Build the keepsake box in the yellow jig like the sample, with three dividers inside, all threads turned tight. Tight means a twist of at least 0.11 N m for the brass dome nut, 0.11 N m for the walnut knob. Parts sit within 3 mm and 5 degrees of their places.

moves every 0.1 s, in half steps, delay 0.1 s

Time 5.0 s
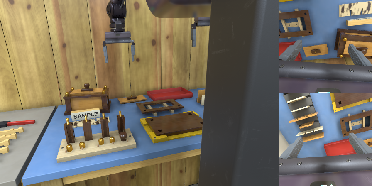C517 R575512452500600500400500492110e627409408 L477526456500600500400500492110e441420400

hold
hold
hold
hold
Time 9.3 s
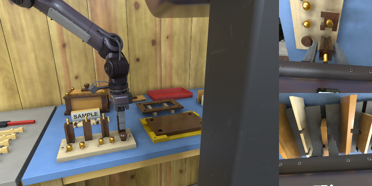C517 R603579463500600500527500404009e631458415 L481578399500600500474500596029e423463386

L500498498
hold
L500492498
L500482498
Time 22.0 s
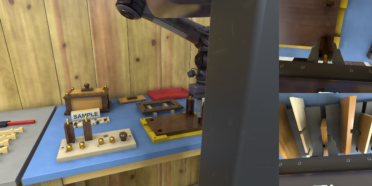C517 R604579463500600500527500404009e631458415 L561577411500600500597500526025e496471411

L498502498500500500521
hold
hold
hold
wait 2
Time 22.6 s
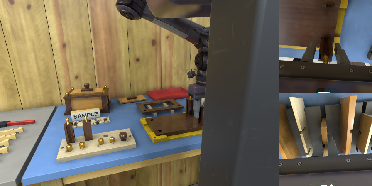C517 R604579463500600500527500404009e631458415 L560577411500600500597500526046e496472411

R500492498 L499488496
R500482498 L497468496
R498470498 L498438498
R497464496 L498404498
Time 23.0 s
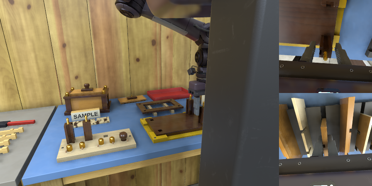C517 R604577463500600500527500404009e632457415 L561572411500600500597500526046e495470412

R497450494 L483398495
R495430495500498500500 L458418491e456444517
R483416485500484500500 L424448484e436444515
R460412464500464500500 L393478479e410462507
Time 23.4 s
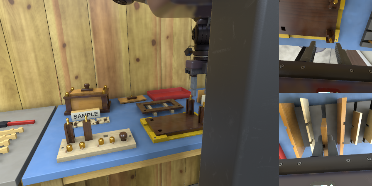C517 R603564462500600500529500404009e636450413 L555553410500600500597500526046e488459416

R440418445500446500500 L374498474e394482495
R428428435500432500500 L370506473
R424434432500426498500 L372508475
R423438430500426498500 L374510476
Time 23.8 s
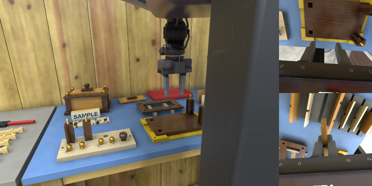C517 R590547450500600501568501426009e640440410 L527552405500600500597500526046e464453415

R423440430498426500500 L374510476
R423438430498426500500 L374510474
R423440430500426500500 L374510474
R424444432500428500500 L374508474
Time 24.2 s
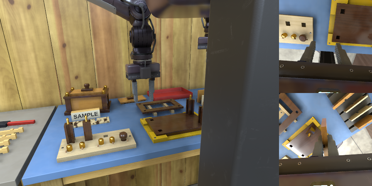C517 R573533435500600500597500476009e636431412 L499555400500600500597500526046e437451403

R433470438498436500500e451474522 L374508474
R447510450498450500500e452494526 L372510477
R466546467500466500500e456518528 L379510478e426508348
R485570484500482502500e467538524 L383512477e448520342
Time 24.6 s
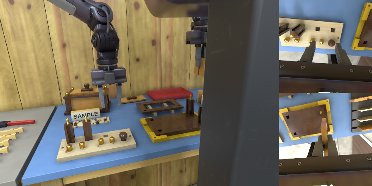C517 R559531423500600500598500520009e625426417 L471557395501600500597499526046e414448376

R497572494500494502500e479542518 L401512478e472508379
R504556497 L437512486
R504534499 L471510495
L489506498
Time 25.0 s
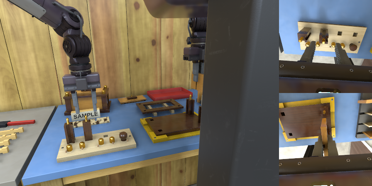C517 R557545422500600500597500525009e620434421 L453560391500600500597500526046e407450349

hold
hold
R501498496
hold
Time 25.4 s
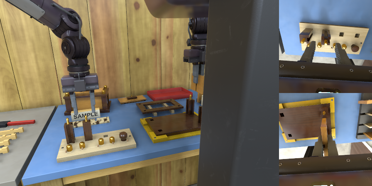C517 R558546422500600500597500525009e620435421 L452561391500600500597500526046e407450348

hold
R506500499 L506496499
L506496501
hold
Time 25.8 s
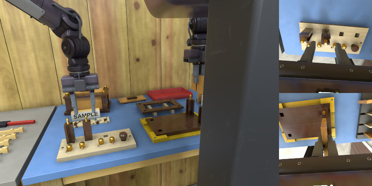C517 R558546422500600500597500525009e620435421 L452560391500600500597500526046e407450348

hold
hold
R501524496 L501518496
R501550496 L501538496
R502552498 L501554496
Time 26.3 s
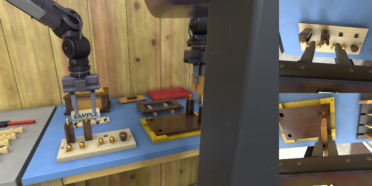C517 R558548422500600500597500525009e619437421 L452562391500600500597500526046e407450349

R500542500 L502564498
R502534498e500536502 L502558498
R504524497e506534499 L504542497e508522525
R504510497e506518499 L503522495
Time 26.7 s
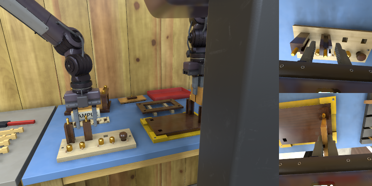C517 R557558422500600500597500525009e618445423 L452575391500600500597500526046e408454357

hold
hold
R502500498
hold
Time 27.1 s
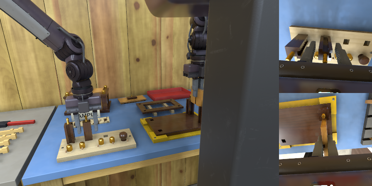C517 R558560422500600500597500525009e618447422 L452578391500600500597500526046e409456358

hold
hold
R502498500
hold
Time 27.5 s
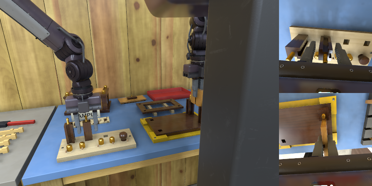C517 R558560422500600500597500525009e618447422 L452578391500600500597500526046e409456358

hold
hold
R502510498
R504524497
